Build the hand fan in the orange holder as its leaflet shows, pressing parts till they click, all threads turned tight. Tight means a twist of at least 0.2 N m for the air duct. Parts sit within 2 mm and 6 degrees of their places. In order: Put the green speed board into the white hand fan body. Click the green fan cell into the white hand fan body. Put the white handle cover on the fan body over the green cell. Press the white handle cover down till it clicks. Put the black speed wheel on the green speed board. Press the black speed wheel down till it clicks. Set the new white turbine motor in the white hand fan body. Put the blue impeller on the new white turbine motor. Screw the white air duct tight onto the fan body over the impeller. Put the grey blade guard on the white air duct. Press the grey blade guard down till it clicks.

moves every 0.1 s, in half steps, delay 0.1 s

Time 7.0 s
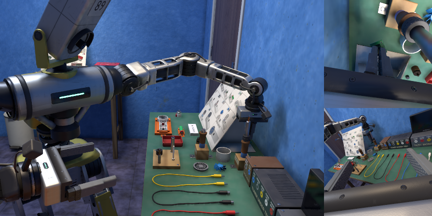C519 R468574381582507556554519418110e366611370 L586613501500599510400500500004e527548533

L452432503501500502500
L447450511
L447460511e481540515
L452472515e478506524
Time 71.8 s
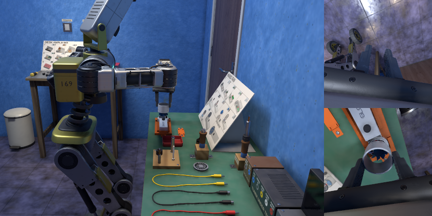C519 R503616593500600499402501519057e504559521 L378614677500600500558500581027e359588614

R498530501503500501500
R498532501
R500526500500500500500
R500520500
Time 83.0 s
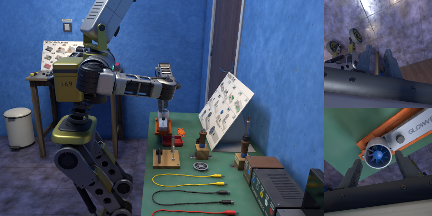C519 R503621593500600500473500404068e502572521 L378614677500600500558500581027e359588614

R510476472501446494500
R521456441504474488516
R526448420506486484500
R530450411505486482500
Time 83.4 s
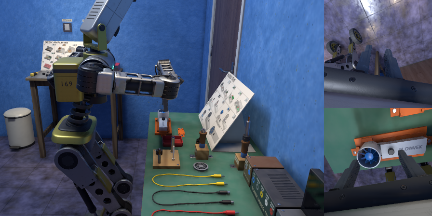C519 R506614584507600503508503400084e506568514 L378614677500600500558500581027e359588614

R532458407507486481500
R532462404507486481500
R533466401507486481500
R533470401506486479500
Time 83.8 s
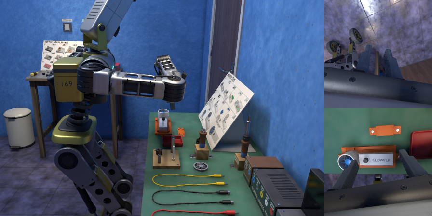C519 R512605563520597510520506402084e509563490 L378614677500600500558500581027e359588614

R534474399506486479500
R534480399507484481500
R534486399508484480500
R534492399507486478500
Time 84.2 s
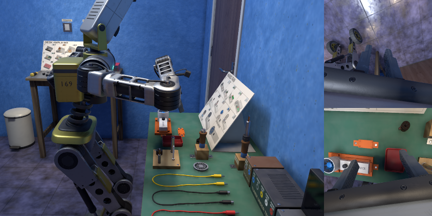C519 R520599541534592519532507406084e504561464 L378614677500600500558500581027e359588614

R534498399506486479500
R534506399506484479500
R532516400507484478500
R532522400508486480500
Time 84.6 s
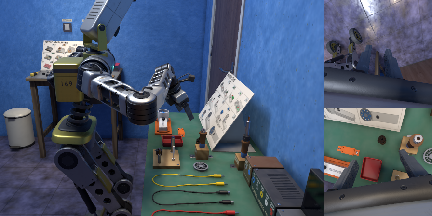C519 R527600519545585528544506411084e485563438 L378614677500600500558500581027e359588614

R531532402507486481500
R530544408507486481500
R526556416505488482500
R523566422506488484500
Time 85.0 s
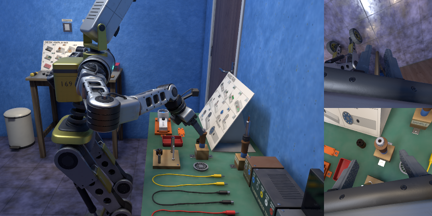C519 R533608498553576538554504416084e460562423 L378614677500600500558500581027e359588614

R521576431506490484500
R520580439504492485500
R515568457503494491500
R510550472501496494500
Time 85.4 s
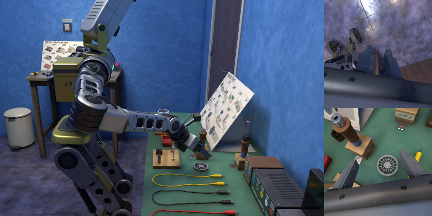C519 R537625484558568544560501420084e451561420 L378614677500600500558500581027e359588614

R504526488
R499508496
R500500500
R500500500500500500500
hold
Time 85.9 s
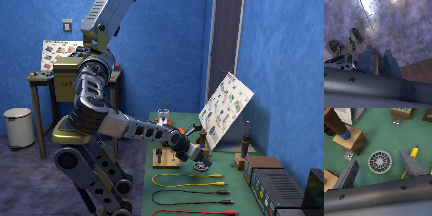C519 R538630481559567545561500421084e451563420 L378614677500600500558500581027e359588614

hold
R506516506500500500487
R511530509
R510530508
R505522504
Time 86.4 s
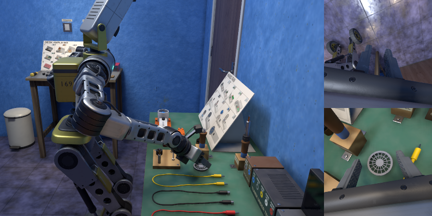C519 R539633482559567545561500421071e453565421 L378614677500600500558500581027e359588614

R501512502
R500504500500498500482
R500502500
hold
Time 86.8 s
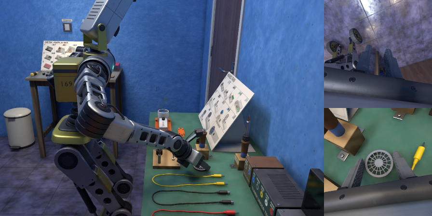C519 R540636483558567546562500421057e455566421 L378614677500600500558500581027e359588614

R500502500
R500502500500500500496
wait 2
R500490500
R500476500
R501446504
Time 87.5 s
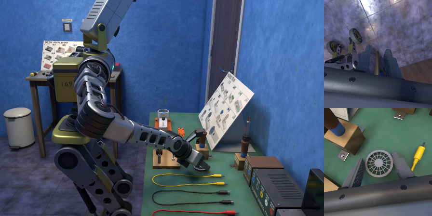C519 R540635483558567546562500422057e455566421 L378614677500600500558500581027e359588614

R498420508
R496406512500498500500
R493402519501494502500
R491402530501492502500
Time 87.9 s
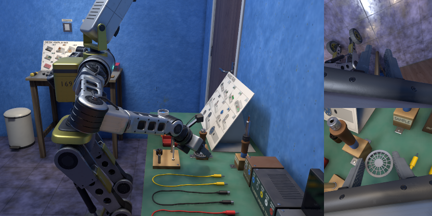C519 R540620484558567546562500422057e451561420 L378614677500600500558500581027e359588614

R489404541502492499500
R484412552502488499500
R480420564500486500500
R476434576500484500500e539498508
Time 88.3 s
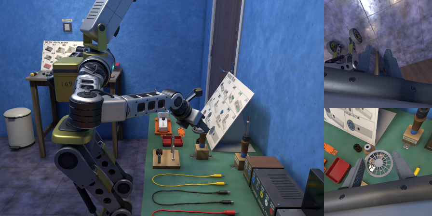C519 R537599493555567551568500426057e451559420 L377614677500600500558500581027e359588614

R473448585500480500500e549500513
R470462592500478500500e558506519
R467476599500478500500e568508527
R468490600502478499500e570508533
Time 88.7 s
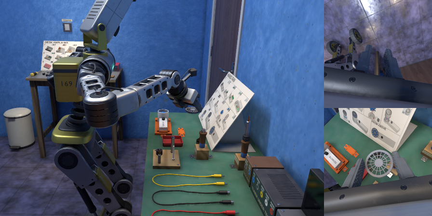C519 R531587511547567557578500437057e461559423 L377614677500600500558500581027e359588614

R466502601500478500500e573510538
R466512601500478500500
R466518601500478500500
R466524597501478502500
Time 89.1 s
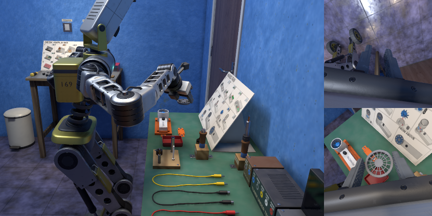C519 R524587533537567564587500451057e478562432 L378614677500600500558500581027e359588614

R468530596502478499500
R468536593502478499500
R468538593500478500500
R467542591500480500500e547524574
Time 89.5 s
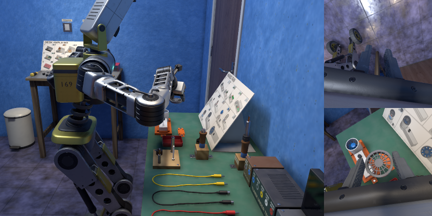C519 R517593555526567570594500466057e492567446 L378614677500600500558500581027e359588614

R469546590500480500500
R471548586500480500500
R470552585502480499500
R469554583502480499500
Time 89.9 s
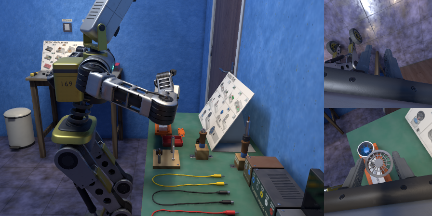C519 R510603575514567573598500481057e501574463 L378614677500600500558500581027e359588614

R473554578500482500500
R479546562500486500500
R485534543500490500500e503514541
R493518522e503504522
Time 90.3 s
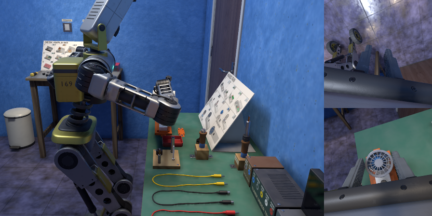C519 R504614592504567574600500495057e504581479 L378614677500600500558500581027e359588614

R497504507e502500506
Re500498500
hold
R502502499
